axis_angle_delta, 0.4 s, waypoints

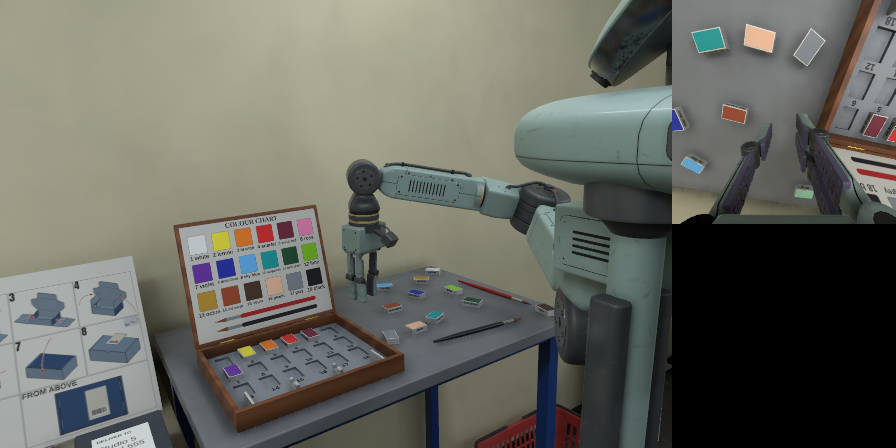R 692 128 75, 4 1 -100, -33 94 0, 30. Base. Camera -176 548 422, 90 -38 -20, -40 -92 -6

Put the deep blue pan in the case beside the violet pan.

position: 6.1 -15.4 -0.4; rotation: -0.12 0.31 0.95 6.8
base: 0.0 0.0 0.0
